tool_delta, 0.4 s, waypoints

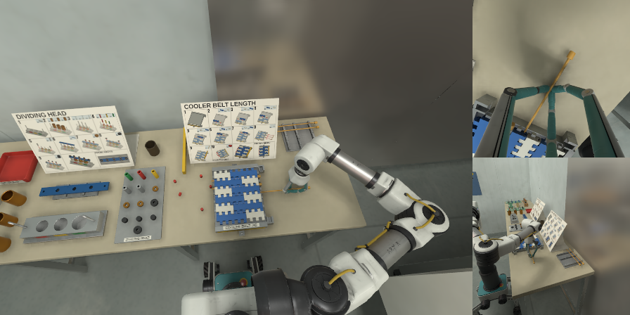R 237 964 381, -2 100 0, 8 0 -100, 3, tips 0 -11 199, 6 4 199, -4 4 199. Base. Head -6 60. Camera 993, 0 87 49, 100 1 0

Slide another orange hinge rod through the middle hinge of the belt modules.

R510500500500500500497t500506498i495496498m505495498 B500500500
